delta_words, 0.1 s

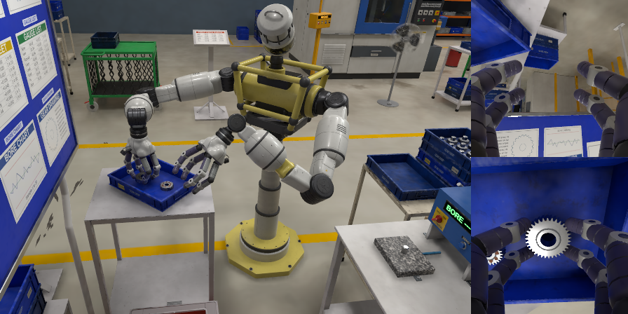R -453 1017 1566, -1 100 0, -80 -1 60, 60, tips 30 -45 234, 29 40 234, -29 40 234, -29 -43 234. L -189 865 1312, -64 67 -37, 49 0 -87, 99, tips 29 63 235, 29 -62 235, -29 -63 235, -29 63 235. Camera 1063, 2 49 87, 100 -4 0

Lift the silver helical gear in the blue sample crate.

R right 1 down 7 tipright 1 close 15t499530491i500458484m500458484r500543485 L right 0 tipaway 0 open 1t500500500i500500500m500500500r500500501
